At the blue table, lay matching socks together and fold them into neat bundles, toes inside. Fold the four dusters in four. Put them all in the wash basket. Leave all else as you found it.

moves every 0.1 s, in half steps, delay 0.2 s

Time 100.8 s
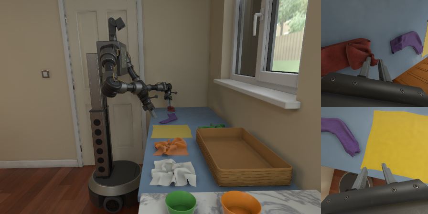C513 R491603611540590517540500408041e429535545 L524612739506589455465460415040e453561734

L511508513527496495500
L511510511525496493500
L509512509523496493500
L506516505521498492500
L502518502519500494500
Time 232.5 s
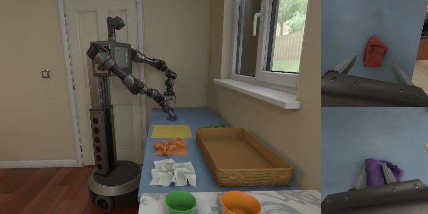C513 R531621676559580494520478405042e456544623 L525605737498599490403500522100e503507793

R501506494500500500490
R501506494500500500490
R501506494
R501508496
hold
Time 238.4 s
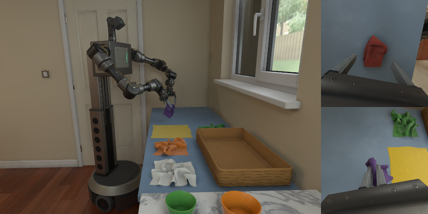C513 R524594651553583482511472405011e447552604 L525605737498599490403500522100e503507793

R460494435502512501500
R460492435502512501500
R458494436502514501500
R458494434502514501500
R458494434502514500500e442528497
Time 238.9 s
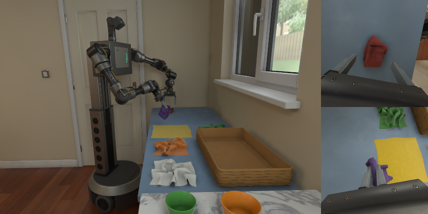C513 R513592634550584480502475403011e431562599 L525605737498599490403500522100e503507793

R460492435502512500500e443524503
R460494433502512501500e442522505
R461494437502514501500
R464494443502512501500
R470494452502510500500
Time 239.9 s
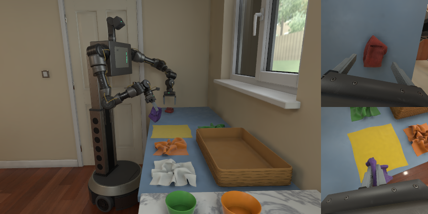C513 R497589609545586476486480403011e408570601 L525605737498599490403500522100e503507793

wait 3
L500500498
L500500492498500499500
L499500480496498499500
L500500463493496497500
L498500449491496496500e499524488
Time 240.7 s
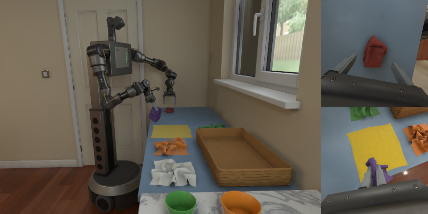C513 R497589609545586476486480403011e408570601 L525605736498599489402501522100e503508792

L497498437487494497500e493534489
L497496427483492498500e490542486
L499494418481490496500e490544484
L496492413478486495500e486550483
L497486408476482495500e479556482
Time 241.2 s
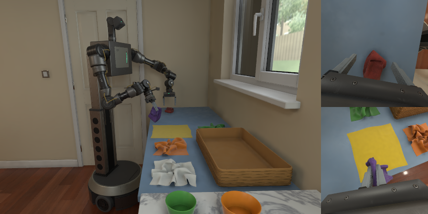C513 R497589609545586476486480403011e408570602 L524605718502597476401506515100e502516788

L497482408475478498500e473562482
L500478412473474498500e465566484
L502474421471470499500e458570485
L507472435469464501500e450570487
L513472450470460503500e442572489
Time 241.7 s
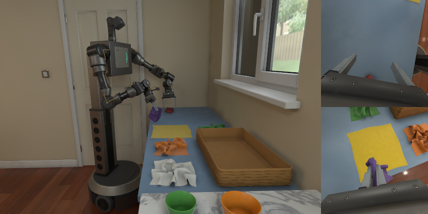C513 R497589609545586476486480403011e408570601 L524600697510590458401509495100e495532783

L519474467472456504500e436568488
L522478489475452506500e428566490
L525482511475448508500e421564494
L526490533478446509500e415560497
L525498554481444508500e411552498
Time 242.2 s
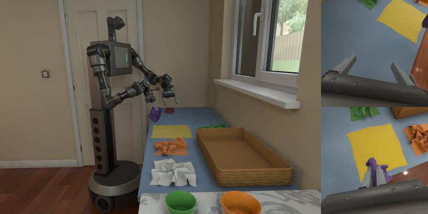C513 R497589609545586476486480403011e408570601 L528594688526579444410499456100e478550781

L521506573486444510500e409544499
L516512587488444511500e409538499
L509518599492446510500e412532500
L500522605494448510500e414526502
L493524609496452511500e418520501
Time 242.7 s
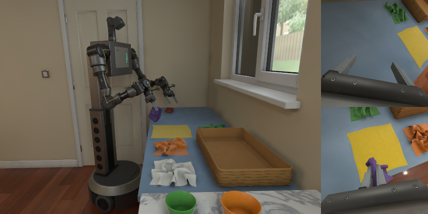C513 R497589609545586476486480403011e408570601 L534595706545575451443483420100e455561781

L486524606498456511500e426514501
L482522599502460508500e433508501
L481520587502466508500e443506501
L481516574501472506500e453504501
L482512556501478504500e463502499
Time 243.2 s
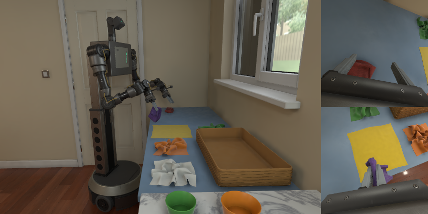C513 R497589609545586476486480403011e408570601 L530601735555579472484477404100e437564782

L487508540503484503500e475502500
L495504522
hold
L500500500
hold
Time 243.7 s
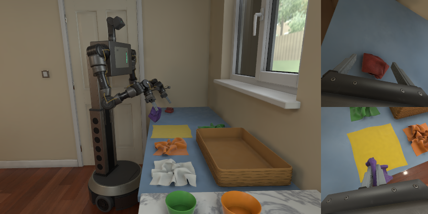C513 R497589609545586476486480403011e408570602 L527603745556581479496478403100e431564782

hold
L500506500500500500460
L502512500
L502520500
L500526500
L500530502
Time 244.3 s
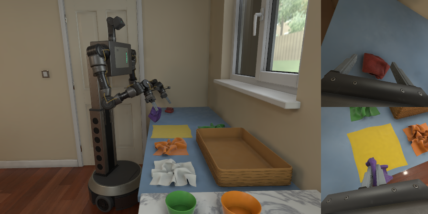C513 R497589609545586476486480403011e408570602 L528605745556581479496478403075e430565781

L500530502
L500532500
L500534500
L500532500
L500530498
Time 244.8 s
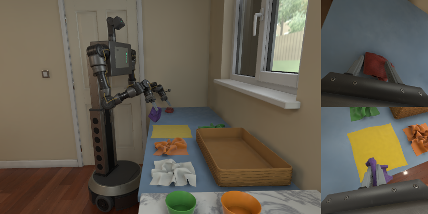C513 R497589609545586476486480403011e408570602 L528613745555581479495478403060e427566778

L499528496
L500524498
L500516498
L500510498
hold
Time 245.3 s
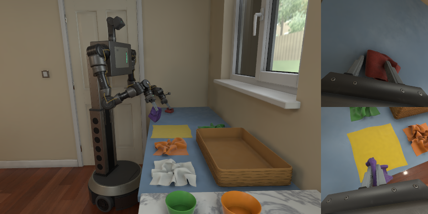C513 R497589609545586476486480403011e408570602 L528620744556581479495478403060e426567776

hold
hold
hold
L500504500
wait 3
L500506500
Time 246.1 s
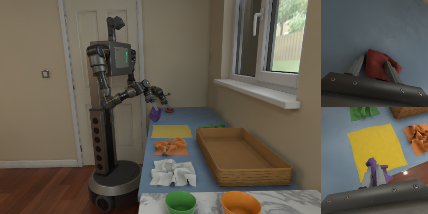C513 R497589609545586476486480403011e408570602 L528621744556580480495478402060e426567775

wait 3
L500506500500500502482
L499506496
L499506494
L499504488498500500500
L500504492
hold
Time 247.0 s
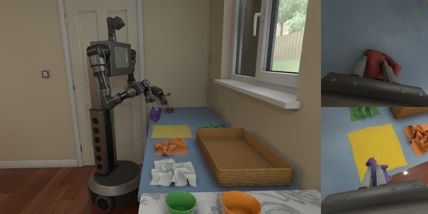C513 R497589609545586476486480403011e408570602 L528621743556581480496478402042e425567775

hold
L500504498500500500484
L501504496
L501504494
L501506494
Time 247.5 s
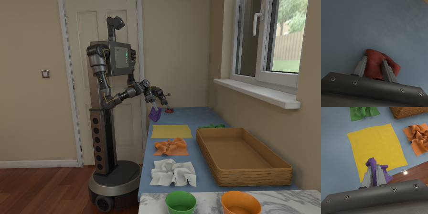C513 R497589609545586476486480403011e408570602 L528621742556580479496478403027e425568774

L499508494
L499506494
L499506496
hold
hold
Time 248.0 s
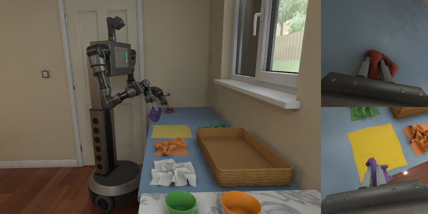C513 R497589609545586476486480403011e408570602 L528621741556580479496478403027e425568773

hold
L500506498500500502490
L500506498500500502490
L499506496500500502490
L499506494500502502490
L499506496500500502491
L500508498500500502492
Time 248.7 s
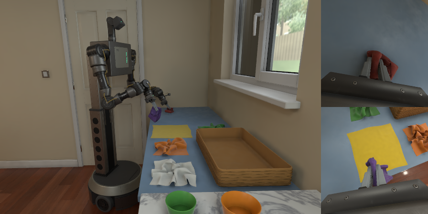C513 R497589609546586476486480403011e408570602 L528621741556580479496478403018e425568773

L500508500500500502494
L500508500502500501494
L500508500502500501495
L500508500500500502495
L500508500500500502495
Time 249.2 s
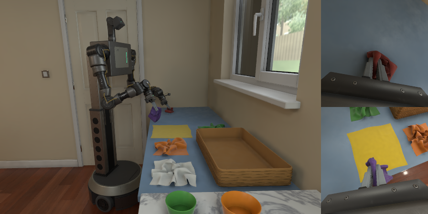C513 R497589609546586476486480403011e408570602 L528621740556580480496478402010e425568773

hold
hold
L501500498
L501488494504500499500
L501476487506502499500
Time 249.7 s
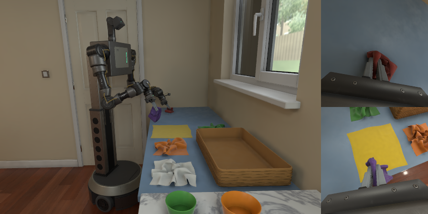C513 R497589609546586476486480403011e408570602 L528620740556580480496479402010e425568773

L500464484506502499500
L504456481508502498500
L505452478508502498500
L511452477507504496500
L519456475507506496500
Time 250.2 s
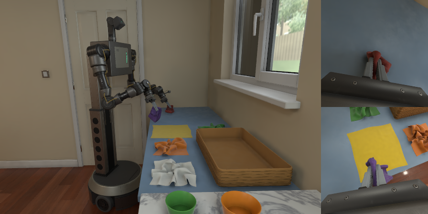C513 R497589609545586476486480403011e408571602 L528611736557581484494484401010e427569772

L523460474509506496500
L527460475509506494500
L527460475507508494500
L527460473507508494500
L527462473509506494500
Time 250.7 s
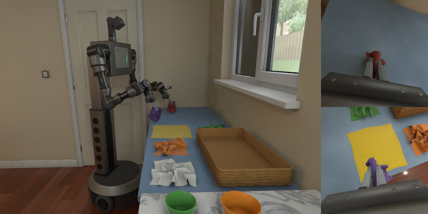C513 R497589609545586476486480403011e408570602 L535599729560579486487492401010e435569769

L527462473509506494500
L524464478507506494500
L520470481505506497500
L513480487503506497500
L510486489504504499500
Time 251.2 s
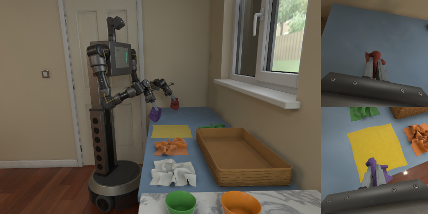C513 R497589609545586476486480403011e408570602 L540591723562577488482499402010e443570764

L505492495
hold
hold
hold
hold
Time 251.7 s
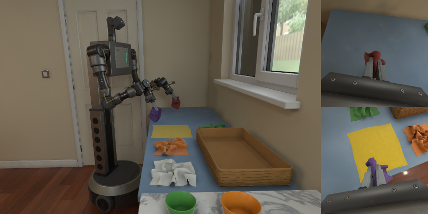C513 R497589609545586476486480403011e408570602 L542589722563577488480500402010e446570761

hold
hold
hold
hold
hold
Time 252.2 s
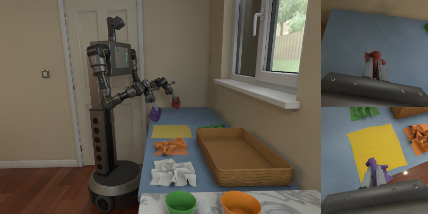C513 R497589609545586476486480403011e408570602 L542589722563577488480500402010e446570761

hold
hold
B500500496
B500500488
B500500478
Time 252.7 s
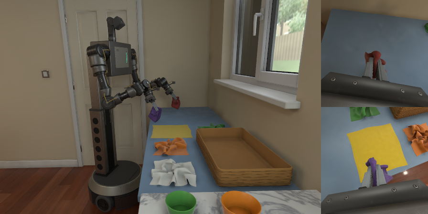C513 R497589609545586475486480403011e408570602 L542589721562577487480500402010e446570761

B500500469
R499500496 L499500496 B500500461
R499500496500502500500 B500500453
R497500499 B500500446
L500498500 B500500439
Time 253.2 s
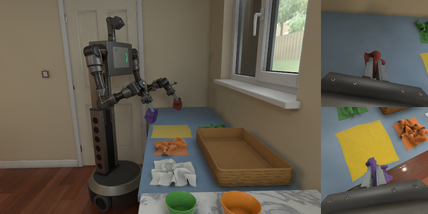C513 R487589596542586470474480406011e398570600 L545589702560577480468500405010e455570754

B500500433
L501498497 B500500428
R499500498 B500500423
L499500498 B500500421
B500500419
